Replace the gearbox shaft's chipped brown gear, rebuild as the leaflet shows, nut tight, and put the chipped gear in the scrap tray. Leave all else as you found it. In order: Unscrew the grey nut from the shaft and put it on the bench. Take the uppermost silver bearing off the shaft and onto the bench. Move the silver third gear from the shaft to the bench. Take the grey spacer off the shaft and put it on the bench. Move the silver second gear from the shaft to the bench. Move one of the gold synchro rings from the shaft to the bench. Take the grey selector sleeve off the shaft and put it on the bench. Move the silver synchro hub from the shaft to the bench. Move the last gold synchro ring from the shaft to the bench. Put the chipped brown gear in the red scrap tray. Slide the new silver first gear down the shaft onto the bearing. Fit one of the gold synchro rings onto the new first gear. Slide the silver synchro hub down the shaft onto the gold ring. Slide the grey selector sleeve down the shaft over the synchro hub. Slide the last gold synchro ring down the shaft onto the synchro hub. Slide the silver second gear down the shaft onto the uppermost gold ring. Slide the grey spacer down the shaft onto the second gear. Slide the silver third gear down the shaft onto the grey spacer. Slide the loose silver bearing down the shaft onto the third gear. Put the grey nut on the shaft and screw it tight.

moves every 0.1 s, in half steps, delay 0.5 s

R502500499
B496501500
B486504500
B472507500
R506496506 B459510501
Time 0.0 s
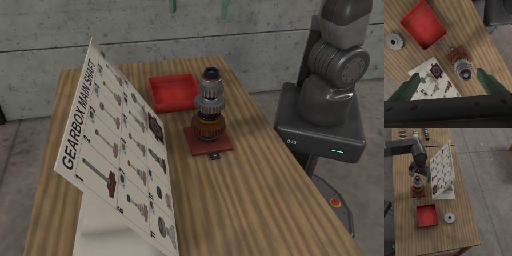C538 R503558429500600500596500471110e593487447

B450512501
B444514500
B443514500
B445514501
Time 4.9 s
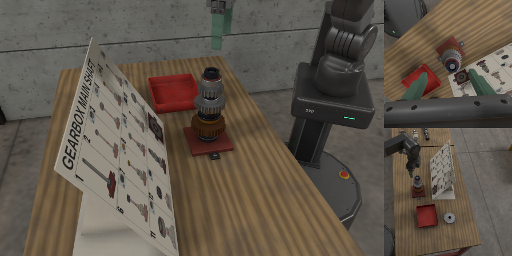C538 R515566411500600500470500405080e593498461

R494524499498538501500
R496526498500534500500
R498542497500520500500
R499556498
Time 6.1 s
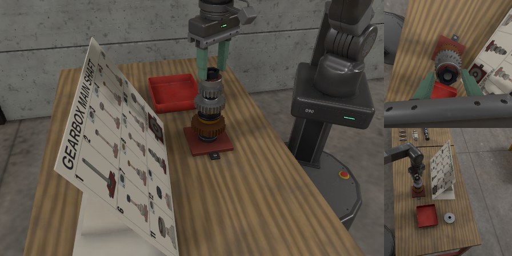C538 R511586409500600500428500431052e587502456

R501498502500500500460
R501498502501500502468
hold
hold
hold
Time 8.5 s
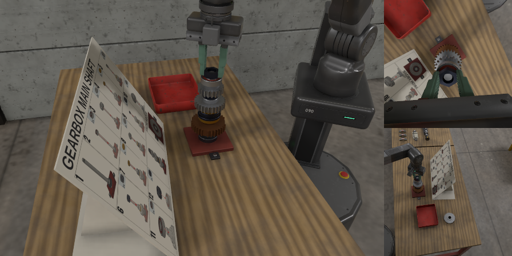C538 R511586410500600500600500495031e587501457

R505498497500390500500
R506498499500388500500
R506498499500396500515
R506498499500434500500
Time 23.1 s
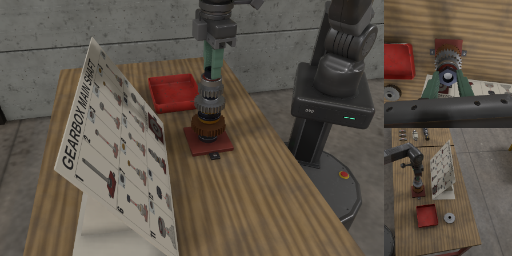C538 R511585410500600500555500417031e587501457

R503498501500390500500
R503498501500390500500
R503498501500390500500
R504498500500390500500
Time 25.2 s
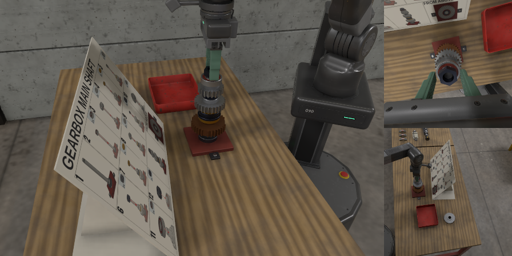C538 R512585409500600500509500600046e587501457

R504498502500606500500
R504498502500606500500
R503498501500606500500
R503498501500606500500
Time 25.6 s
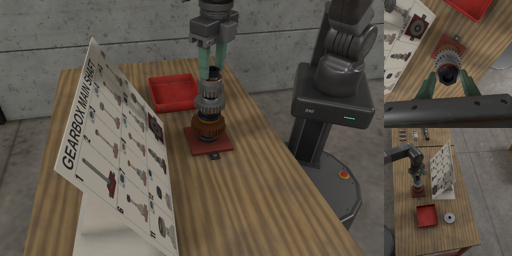C538 R511585409500600500578500563046e587501457

R501498502500606500500
R502498503500604500500
R504498502500604500500
R503496501500606500500
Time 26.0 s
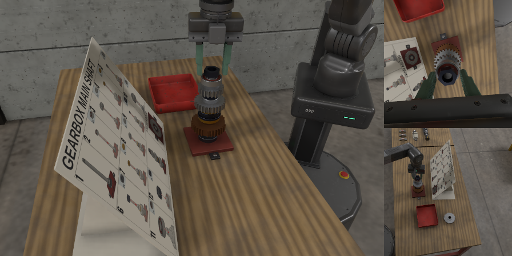C538 R511585409500600500599500487046e587501457

R503498501500606500500
R503498501500606500500
R503498501500606500500
R504498502500604500500
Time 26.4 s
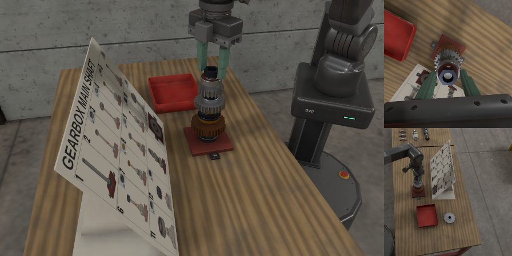C538 R511585410500600500559500420046e587501457

R502498503500604500500
R501498502500606500500
R503498501500606500500
R503498501499606503500
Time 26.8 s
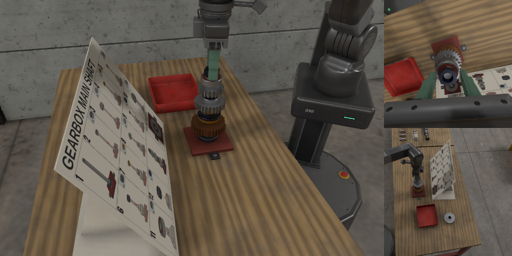C538 R511585409500600500483500402046e587501457

R503498501499606503500
R504498502500606500500
R504498502500598500500
R501498502500560500500
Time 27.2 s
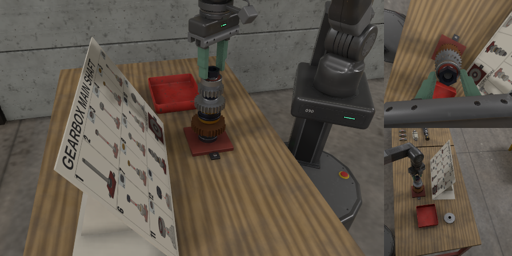C538 R511585409501600500417501444046e587502456

R503498501500520500500
hold
R503498501498500501460
R501498502498500501460
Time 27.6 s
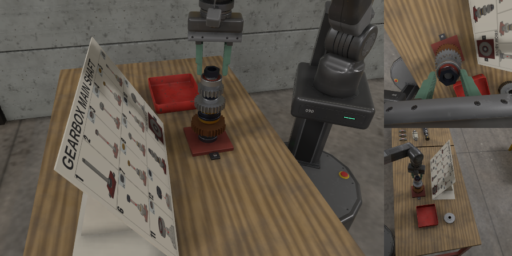C538 R512585410500600500402500519046e587501457

R502498503500500500460
hold
R503498501500500500464
hold
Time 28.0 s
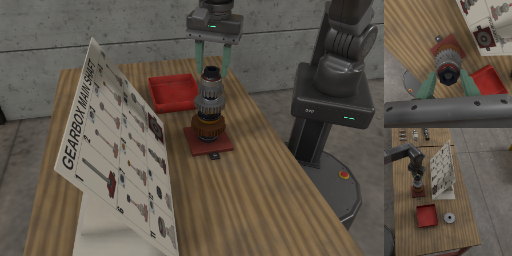C538 R511585409500600500404500528046e587501457

hold
hold
hold
hold
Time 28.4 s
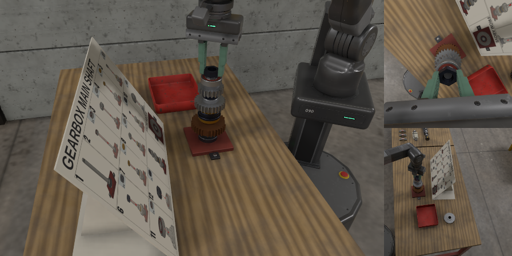C538 R511585410500600500404500528031e587501457

hold
hold
R504498500
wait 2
R504498500500454500500
R504498500500408500500
R504498500500392500500
R504498500500390500500
R504498500500390500500
R504498500500390500500
R504498500500390500500
R504498500500390500500
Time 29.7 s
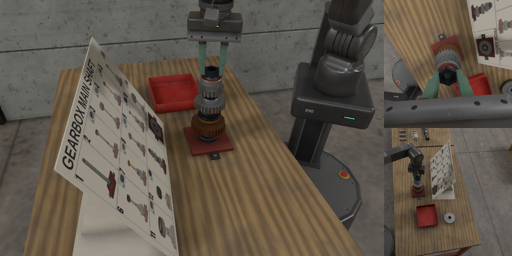C538 R511585410500600500401500485031e587501457

R504498500500390500500
R504498500500390500500
R504498500500390500500
R504498500500390500500
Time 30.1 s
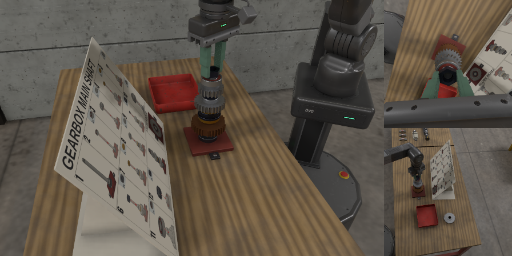C538 R511585410500600500444500417031e587501457

R504498500500390500500
R504498500500390500500
R504498500500390500500
R504496500500392500500
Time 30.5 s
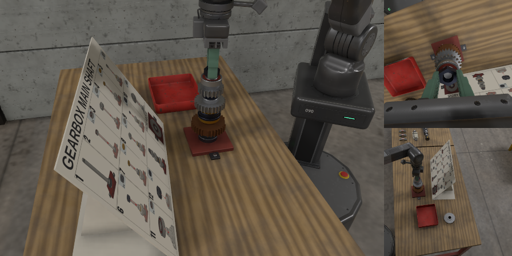C538 R511585410500600500523500403031e587501457

R504496500500392500500
R504494500500390500500
R504494500500390500500
R504492500500390500500
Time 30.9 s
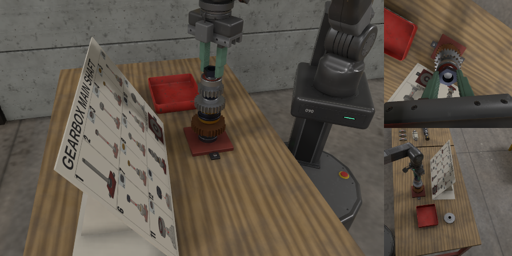C538 R511585409500600500587500451031e587501457

R504492500500390500500
R504490500500398500500
R503490501500436500500
R503496501500476500500
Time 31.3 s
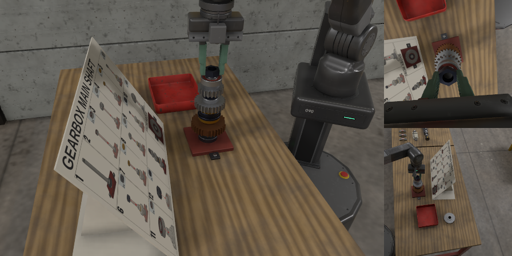C538 R511585409500600500595500531031e588501457

hold
hold
hold
hold
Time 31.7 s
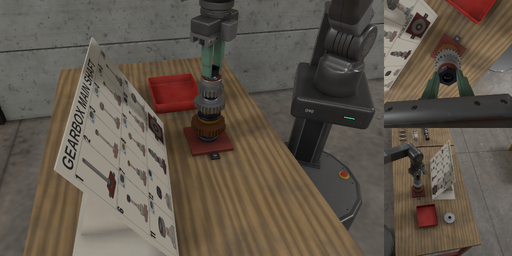C538 R512584409500600500548500588031e588501457

R502496503
hold
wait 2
R501484502
R506472499
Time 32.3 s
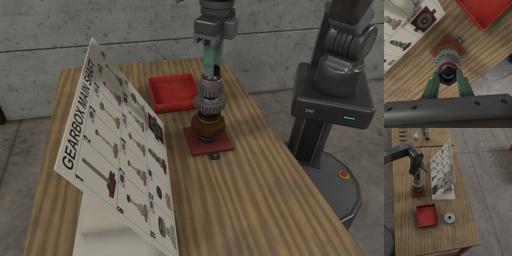C538 R512584409500600500544500590031e588501457

R523466481
R541472460
R555498445
R562528438
R561552439
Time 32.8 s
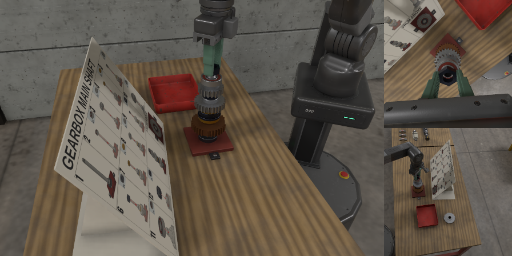C538 R511582409500600500544500590031e588501457

R557564444
R553572448
R551574449
R551574449
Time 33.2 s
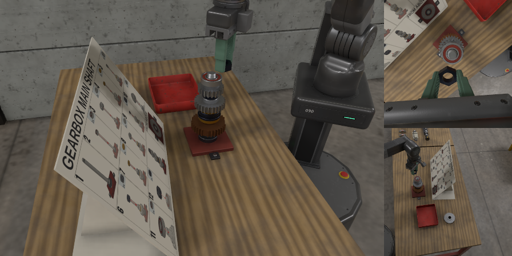C538 R521580400500600500544500590031e593500454

R551574449
R549574450
R549576453
R540582461
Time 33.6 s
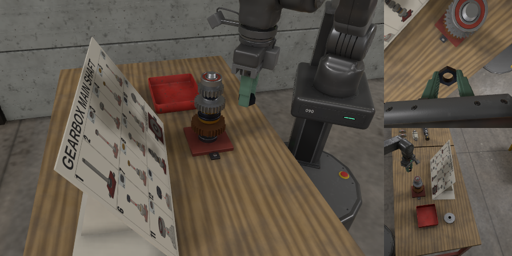C538 R532595387500600501544500590031e595503446

R530586472
R517578485
R507562496
R503542501
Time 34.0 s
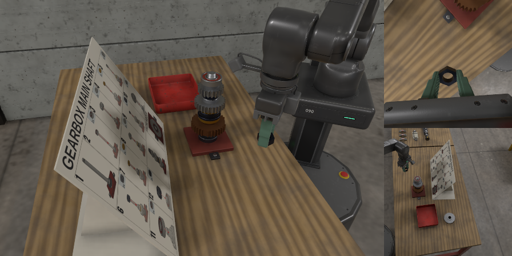C538 R543612375500600501544500590031e596509435

R501524502
R501508502
hold
hold
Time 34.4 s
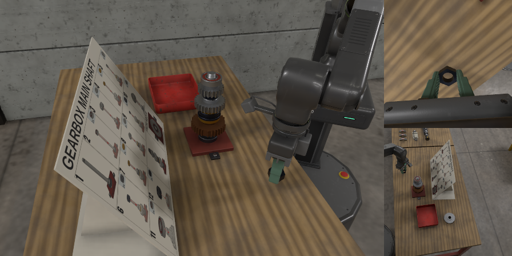C538 R548630370500600500544500590031e595516427

hold
hold
R500498500
hold
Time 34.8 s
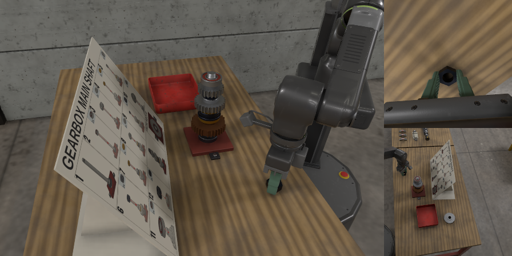C538 R548634370500600500544500590031e594517426

hold
hold
R501500502500500500519
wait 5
R501484502500500500518
R499458503
R493436511500500504500
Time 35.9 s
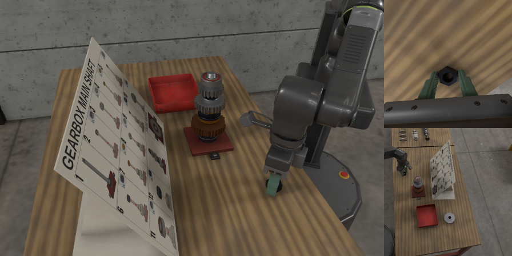C538 R548635370500600500544500590050e594518425

R484422524506500513500
R477420538510500520500
R469426548514500527500
R460430553515500531500
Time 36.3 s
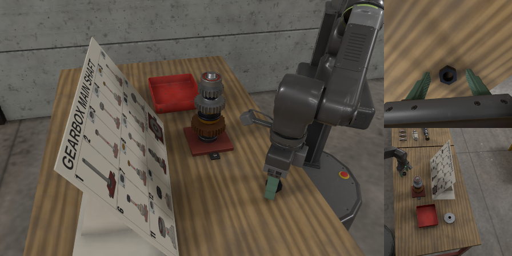C538 R548631370500600500544500590068e594516427

R459432556515500531500
R460430558515500531500
R461430555516500533500
R461430555516502533500
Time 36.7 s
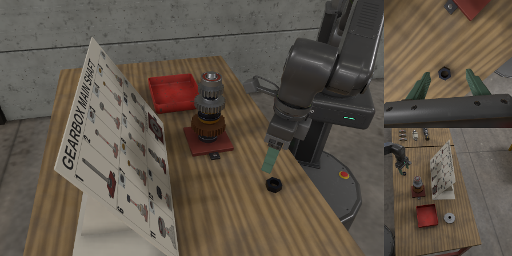C538 R543614377486599507544500590068e599508435

R461430555516502533500
R459432556516500530500
R457436555516500530500
R458450545512500528500
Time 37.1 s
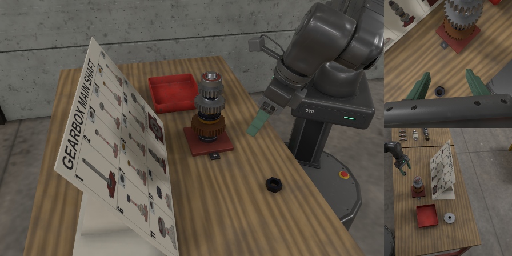C538 R534599389464592517544500590068e603502444

R463468535510500520500
R475484520506500513500
R489494509
hold
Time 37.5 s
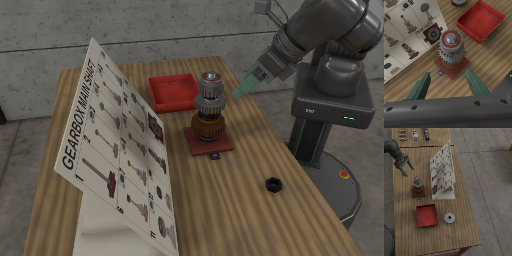C538 R524584401444578528544500590068e605498451

hold
hold
R485514510
R468526517
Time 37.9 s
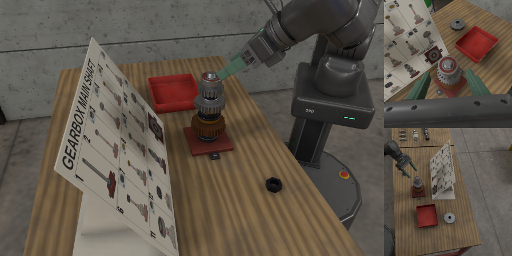C538 R519580406437571531544500590068e605497453

R465528519
R471524518
R478518514
R485510510
R494504506
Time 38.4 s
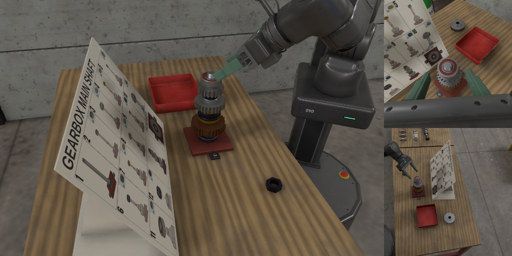C538 R515583408437571531544500590068e602498452

hold
hold
R503498501500500500460
R503498501500500500460
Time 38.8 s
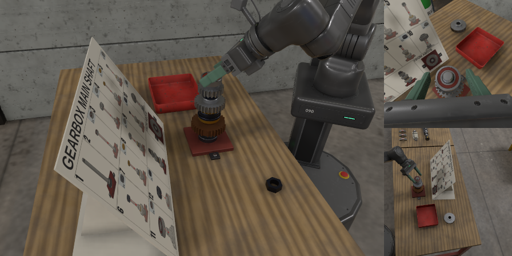C538 R510588410437571531544500590068e599500451

R501498502500500500460
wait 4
R503500501500500500460
R503500501500500500490
R503500501500500500490
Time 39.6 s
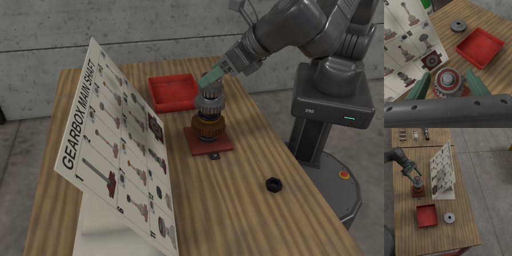C538 R509588411437571531544500590068e598500451

R501500502500500500490
hold
hold
hold
hold
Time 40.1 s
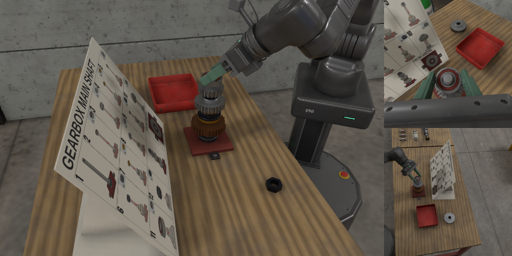C538 R509588411437571532544500590049e598500451

R501484502
R503468501
R504454502
R507450503
R528456511
R552470519
R570502525
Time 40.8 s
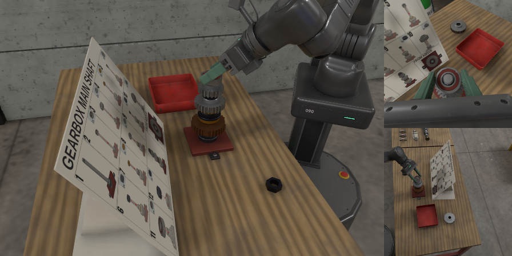C538 R509585410437571532544500590049e599499452

R575540526
R563570522
R548586517
R537592514
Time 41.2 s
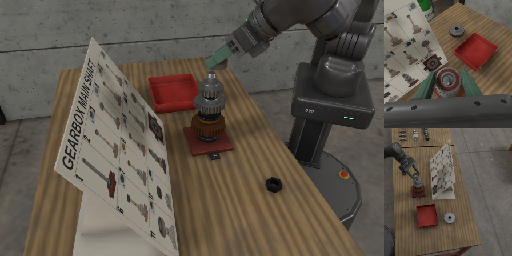C538 R515576412437571531544500590049e605495457

R536594513
R535594514
R533594512
R527596509
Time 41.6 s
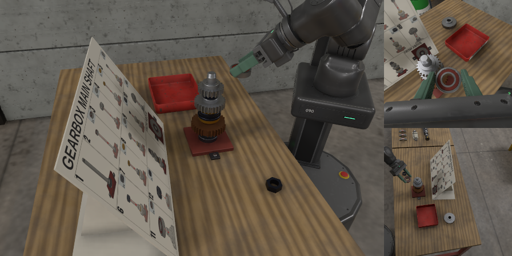C538 R529590417436570531544500590049e609495458

R519596507
R510582505
R505562504
R502540503
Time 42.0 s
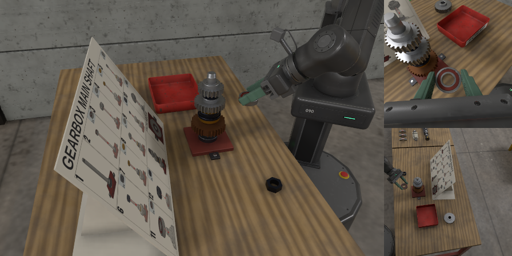C538 R536611419436570532544500590049e606499448

R501522502
R501508502
hold
hold
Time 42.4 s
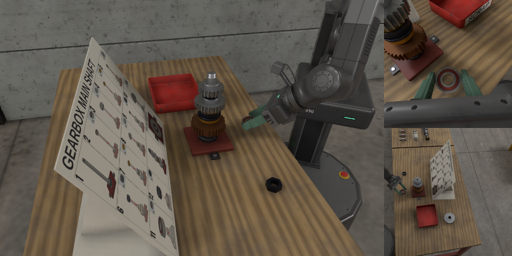C538 R538629420437570532545500590049e600508436

R501500502500500500519
hold
hold
hold
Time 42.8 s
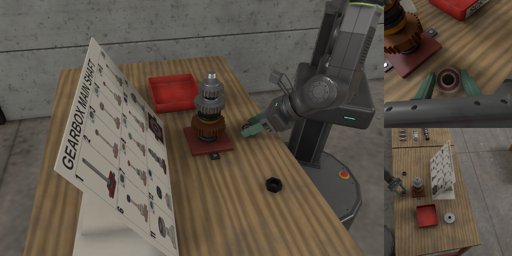C538 R538633420437571532544500590049e598509434

R501498502
hold
R501494502500500500511
R500472500
R498444497
R487422487
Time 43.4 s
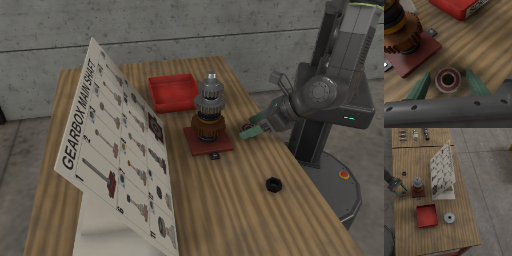C538 R538633420437571532544500590068e598509434

R477410474
R467410466
R464412461
R461414460
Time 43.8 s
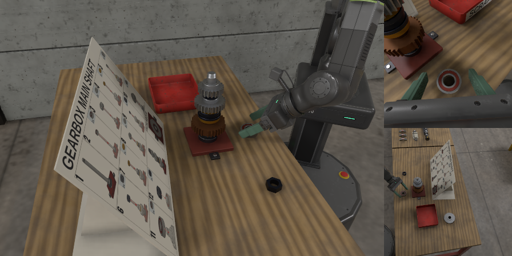C538 R538627420437571532544500590079e601506438

R460414462
R446430474
R433450490
R432480507
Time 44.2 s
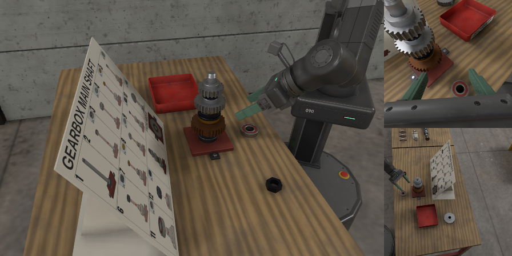C538 R531607413437571532544500590079e604500446

R442504520
R461510520
R478506514
R493502507
